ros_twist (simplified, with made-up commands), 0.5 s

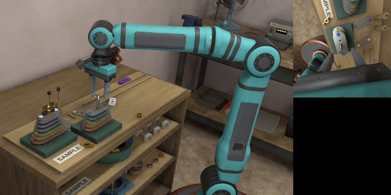R 462 338 171, 0 0 -100, 99 10 0, 55. Camera -362 1136 772, 53 -71 -47, -76 -64 10

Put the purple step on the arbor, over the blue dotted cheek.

twist: {linear: {x: 0.125, y: -0.214, z: -0.055}, angular: {x: 0.01, y: 0.01, z: -0.02}}
gripper: {position: 0.012}
